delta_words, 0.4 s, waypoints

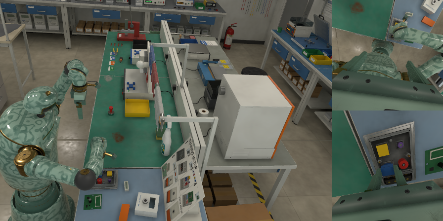R -262 1252 1101, 0 100 0, 10 0 -99, 33. L -344 853 1141, 0 100 0, 12 0 -99, 110. Base. Camera 2107, 6 58 81, 100 -9 0

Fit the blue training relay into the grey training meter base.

R down 8 close 5 L right 0 B500500500
